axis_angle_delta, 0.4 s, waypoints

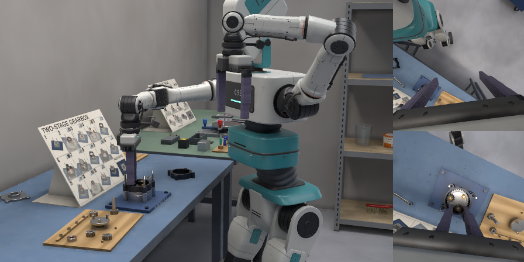R 547 -32 932, 0 0 -100, 50 87 0, 32. L 336 285 1201, 0 0 -100, 0 100 0, 128. Base. Camera 1107 1613 1450, -43 -88 -20, -90 44 0

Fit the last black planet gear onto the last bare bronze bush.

right position: -0.3 -0.8 3.9
left position: 0.0 0.0 0.0
base: 0.0 0.0 0.0
